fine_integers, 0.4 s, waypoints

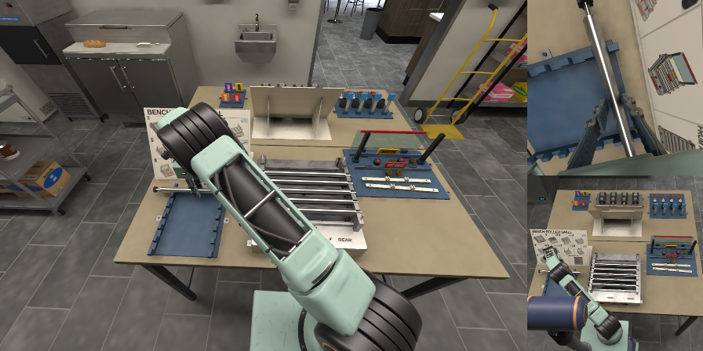R 486 431 33, -1 0 -100, 100 1 -1, 31. Base. Head 3 50. Camera -3 139 715, 64 3 -76, 5 -100 0
48593,43056,3298,-22109,-22244,69,3095,0,0,0,522,8689

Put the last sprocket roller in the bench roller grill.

48582,42953,3319,-22116,-22242,40,1496,0,-2,0,530,8686
